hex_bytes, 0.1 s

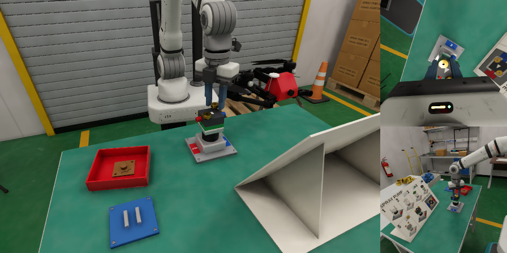R 65 302 574, 0 100 -1, 80 0 -60, 31. Camera 445, -1 55 83, 100 3 0

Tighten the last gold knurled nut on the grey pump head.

80080080080880856EB70
